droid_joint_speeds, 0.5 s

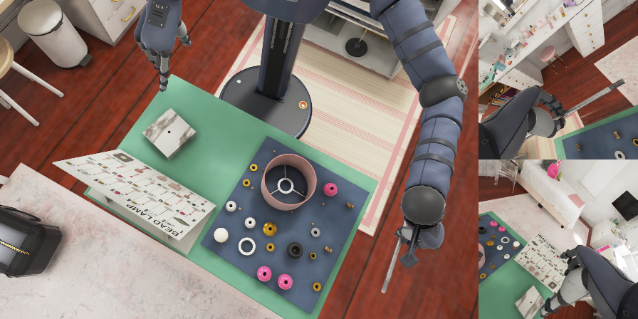R joints 115 37 -79 110 82 -96 72, 498 -102 529, 0 0 -100, 100 0 0, 72, tips 15 -12 123, 16 105 124, 6 44 74, -10 40 66, -21 39 60. L joints 68 51 -49 66 37 -106 88, 602 526 302, 0 -14 -99, -2 -99 14, 4, tips 15 -38 124, 23 -56 125, 7 -57 125, -10 -43 56, -22 -42 51. Torso joints 739. Base. Camera 801 166 1081, -28 -11 -95, -38 92 0

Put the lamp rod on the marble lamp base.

[0.00, 0.00, 0.00, -0.01, 0.00, 0.00, -0.02, 0.25, 0.000, 0.000, 0.000, 0.000, 0.000, 0.000, 0.000, 0.000, 0.000, 0.000, 0.000, 0.000, 0.000, 0.000, 0.000, 0.02, -0.03, -0.01, -0.03, -0.01, 0.01, -0.02, 1.00, 0.000, 0.000, 0.000, 0.000, 0.000, 0.000, 0.000, 0.000, 0.000, 0.000, 0.000, 0.000, 0.000, 0.000, 0.000, 0.000, -0.001, 0.000, -0.434]
